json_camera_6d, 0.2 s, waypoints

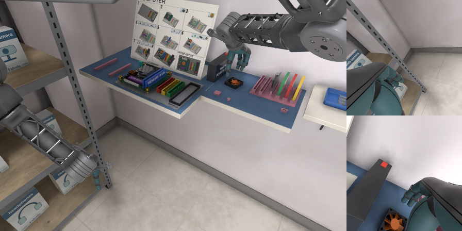R 252 -187 872, 0 77 64, 73 -43 52, 70, tips 15 4 124, 24 89 126, 6 89 125, -10 40 66. L -308 242 851, 0 77 64, 34 60 -72, 96, tips 15 12 123, 21 -106 124, 4 -106 125, -13 -107 122. Camera 1364, 0 -77 -64
{"right": {"position": [0.252, -0.187, 0.872], "rotation": [-0.678, -0.474, 0.562, 0.735, -0.432, 0.523], "gripper": 0.070, "thumb": [0.015, 0.004, 0.124], "index": [0.024, 0.089, 0.126], "middle": [0.006, 0.089, 0.125], "ring": [-0.010, 0.040, 0.066]}, "left": {"position": [-0.308, 0.242, 0.851], "rotation": [0.940, -0.214, 0.267, 0.342, 0.598, -0.725], "gripper": 0.096, "thumb": [0.015, 0.012, 0.123], "index": [0.021, -0.106, 0.124], "middle": [0.004, -0.106, 0.125], "ring": [-0.013, -0.107, 0.122]}}

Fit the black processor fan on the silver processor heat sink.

{"right": {"position": [0.262, -0.172, 0.885], "rotation": [-0.678, -0.474, 0.562, 0.735, -0.434, 0.521], "gripper": 0.070, "thumb": [0.015, 0.004, 0.124], "index": [0.024, 0.089, 0.126], "middle": [0.006, 0.090, 0.125], "ring": [-0.010, 0.040, 0.066]}, "left": {"position": [-0.308, 0.242, 0.851], "rotation": [0.940, -0.214, 0.267, 0.342, 0.598, -0.725], "gripper": 0.096, "thumb": [0.015, 0.012, 0.123], "index": [0.021, -0.106, 0.124], "middle": [0.004, -0.106, 0.125], "ring": [-0.013, -0.107, 0.122]}}
